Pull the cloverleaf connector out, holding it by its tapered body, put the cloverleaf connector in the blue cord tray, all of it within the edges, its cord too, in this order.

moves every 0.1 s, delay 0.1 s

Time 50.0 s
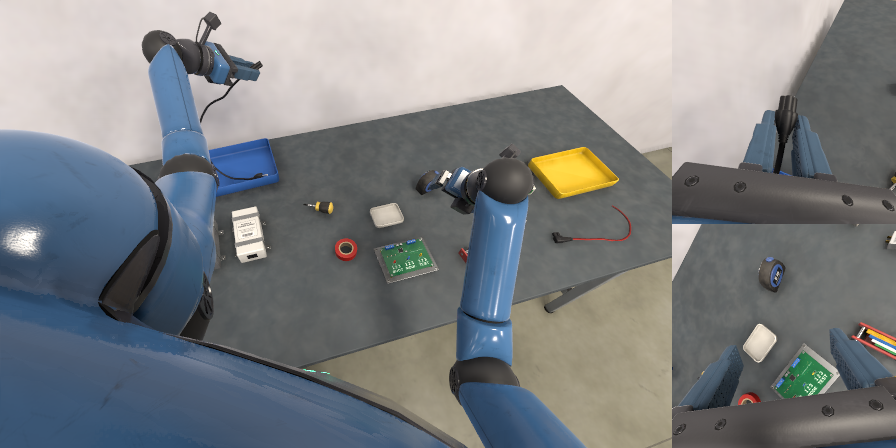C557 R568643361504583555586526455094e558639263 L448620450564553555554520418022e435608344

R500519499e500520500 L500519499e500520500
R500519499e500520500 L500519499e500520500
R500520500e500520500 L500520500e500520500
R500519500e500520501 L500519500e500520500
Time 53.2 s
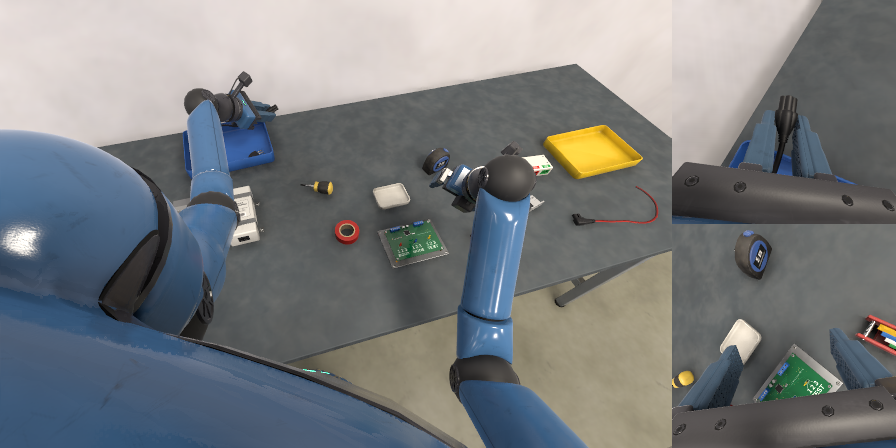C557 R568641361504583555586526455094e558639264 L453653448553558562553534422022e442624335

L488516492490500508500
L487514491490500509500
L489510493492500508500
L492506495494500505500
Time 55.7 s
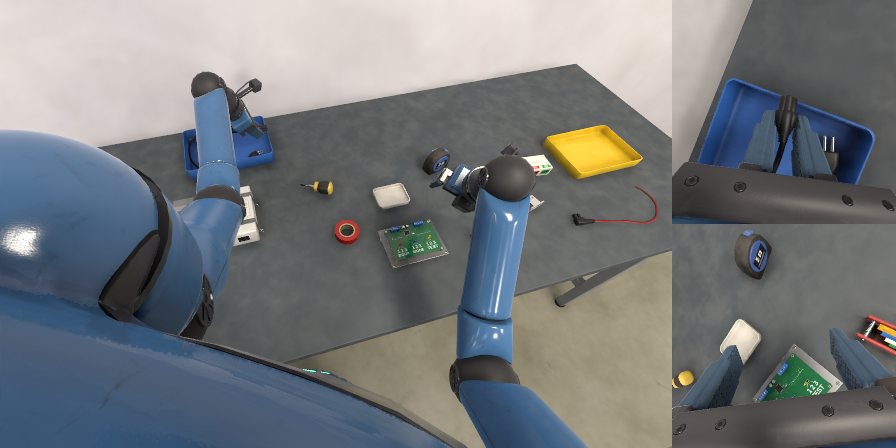C557 R568641361504583555586526455094e558639264 L442661438522589541546527416022e445622337

L498508499496498500500
L499509501497499499500
L499509501498499499500
L499507501498499499500
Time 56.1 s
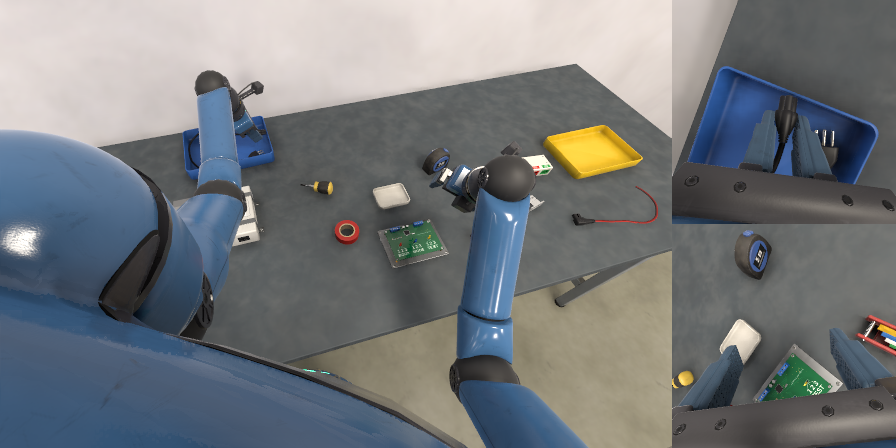C557 R568641361504583555586526455094e558639264 L441664438520591536548523415022e445620339

L500506501
L500506500
L500506499
L500505498
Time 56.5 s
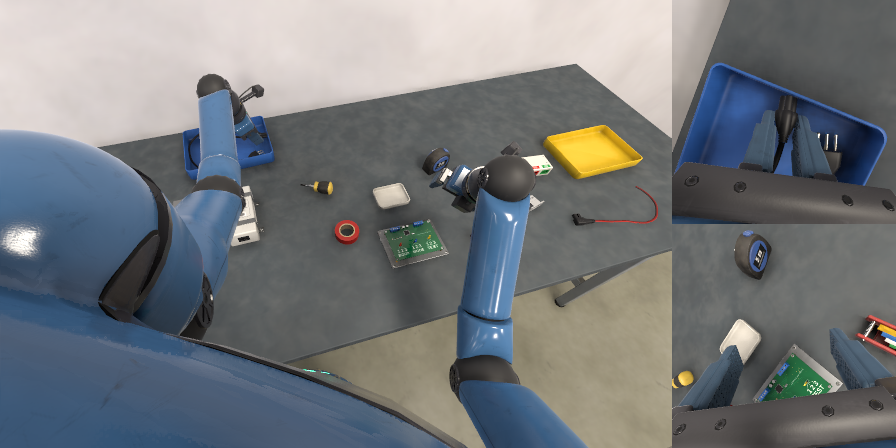C557 R568641361504583555586526455094e558639264 L441668438520592534549521415022e445619340

L501503496
L502501494
L502500493
L502500493
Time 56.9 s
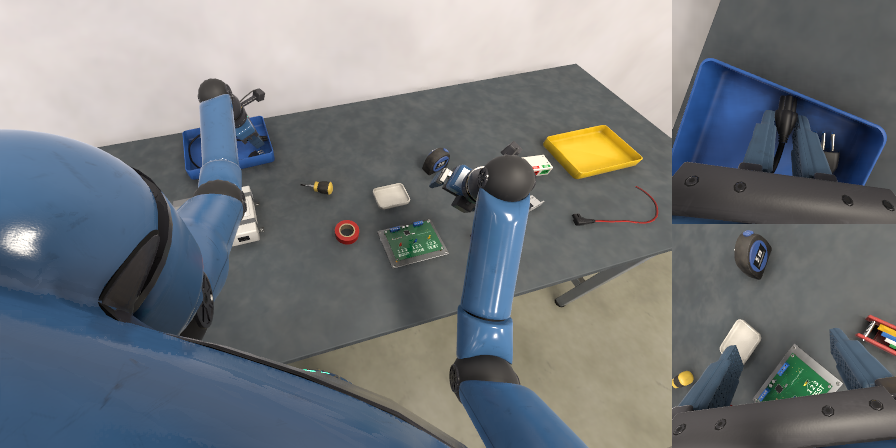C557 R568641361504583555586526455094e558639264 L442669437520592534549521415022e446621338

L502500495
hold
hold
hold
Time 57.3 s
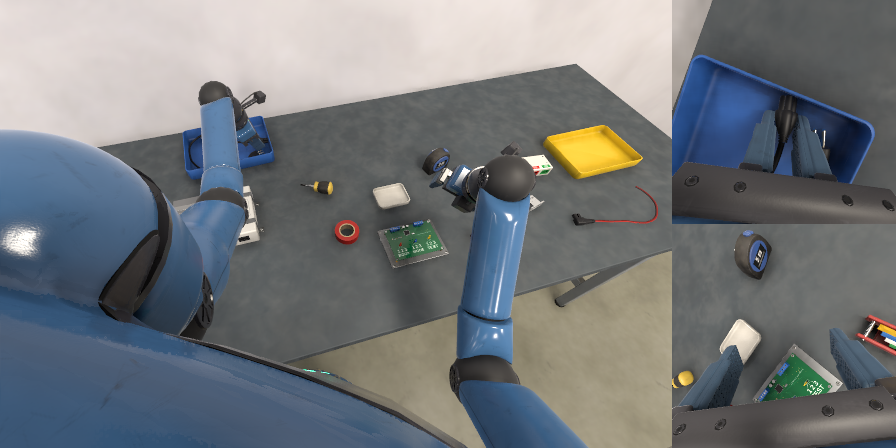C557 R568641361504583555586526455094e558639264 L442669435520592534549521415022e446623336

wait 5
L500499500500500500510
hold
hold
hold
L499500500500500500520
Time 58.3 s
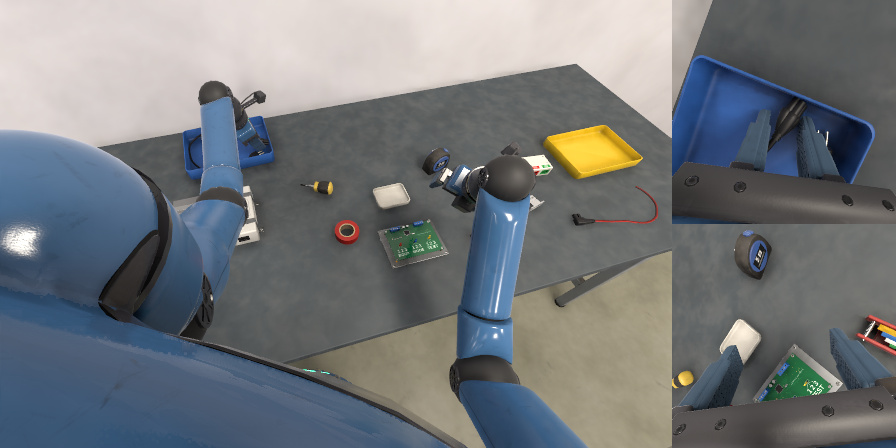C557 R568641361504583555586526455094e558639264 L442669435520592534548521415032e446623337

L499499501
L498499503500500500522
L497498504
L497498505
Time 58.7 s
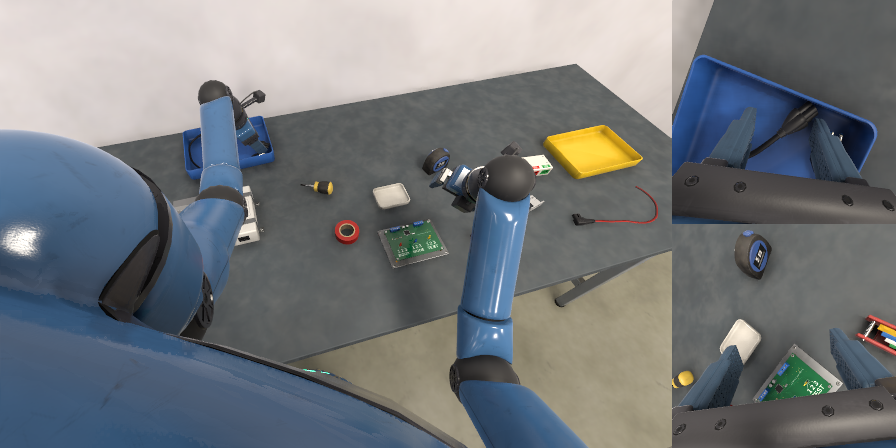C557 R568641361504583555586526455094e558639264 L442669436520592534548521415065e446622337

L497498506
L497498505
L497497504
L498495502
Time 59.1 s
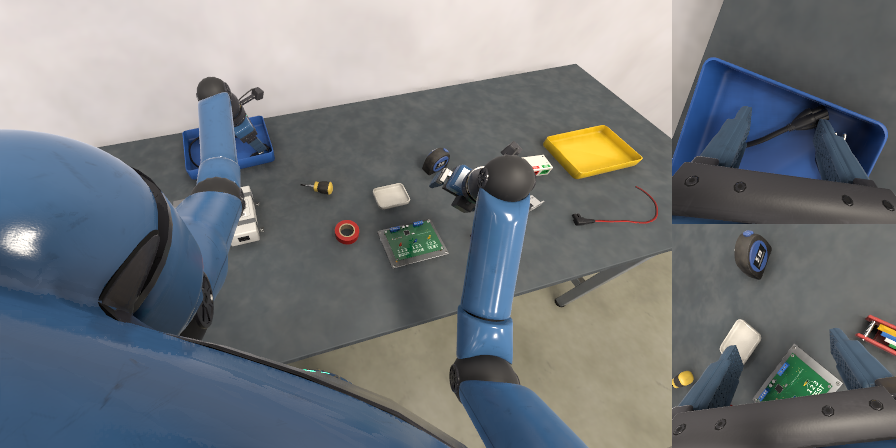C557 R568641361504583555586526455094e558639264 L441668438520592534548521415068e445619340

L499490500
L500484499501499499500
L501478496501498498500
L502474492502498497500
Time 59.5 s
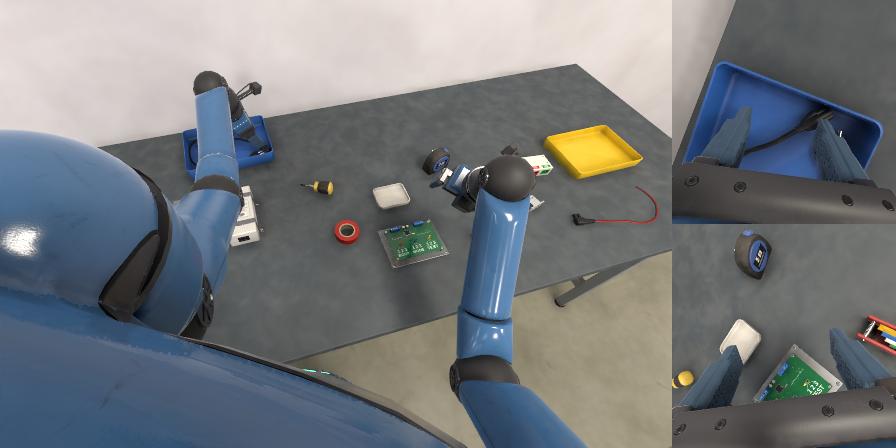C557 R568641361504583555586526455094e558639264 L440664438521591535549521415067e445619340

L503472489503496496500
L503472485503494494503
L505472480504493492500
L506472476505492490504
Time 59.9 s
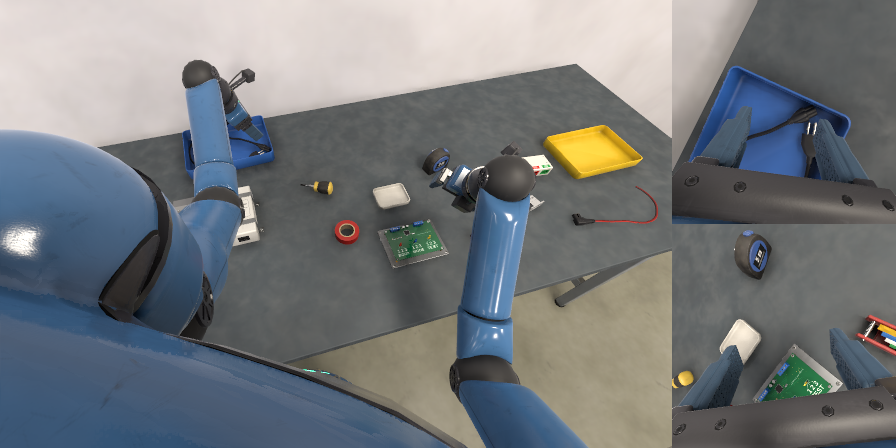C557 R568641361504583555586526455094e558639264 L441652433524589540556521420067e444624336

L507472473506491489500
L506472471507490489500
L507471471507490489500
L507471472506490488503
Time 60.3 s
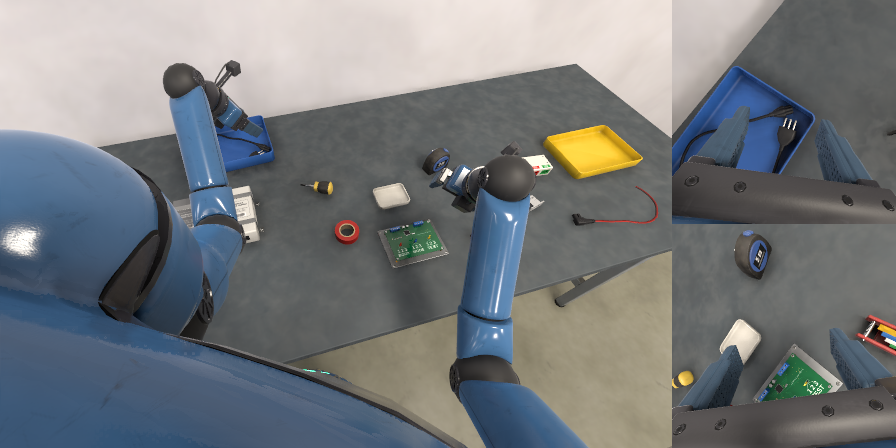C557 R568641361504583555586526455094e558639264 L444640422530580552569519430071e444634325

L506473473506491488500
L505477477506492490500
L504483483504494493500
L502489490502496496500
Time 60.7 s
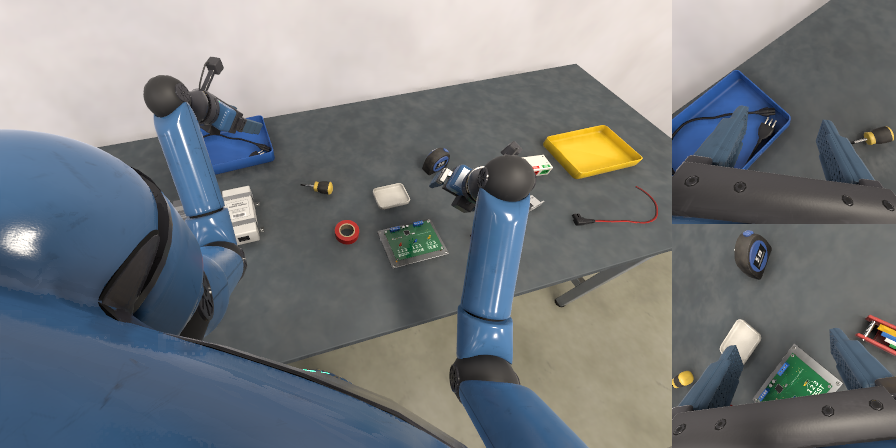C557 R568641361504583555586526455094e558639264 L446628410534569564581512443074e444640316

L501495496
L501499499500500499500
hold
hold
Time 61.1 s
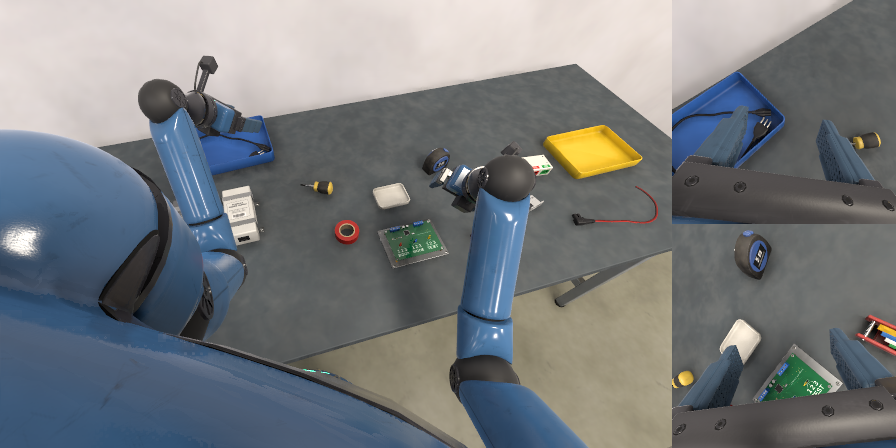C557 R568641361504583555586526455094e558639264 L447625407535566566584510446074e444641314

hold
hold
hold
hold
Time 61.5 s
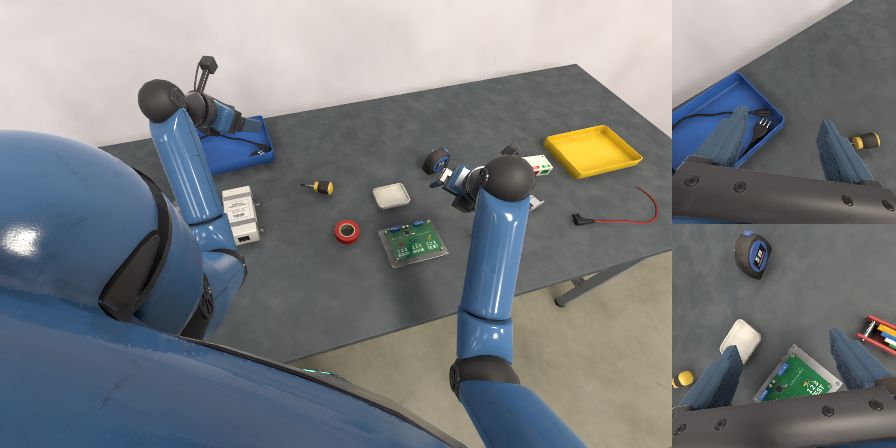C557 R568641361504583555586526455094e558639264 L447625407535566566584510446074e444641314

hold
hold
hold
hold
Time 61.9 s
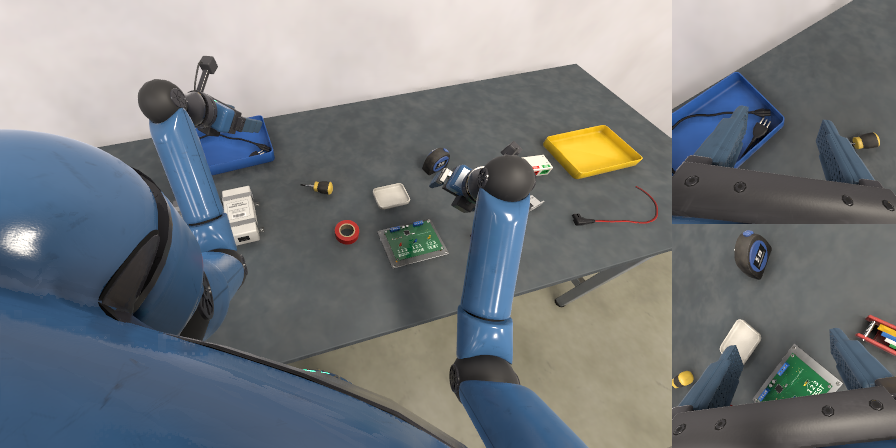C557 R568641361504583555586526455094e558639264 L447625407535566566583510446074e444641314

done
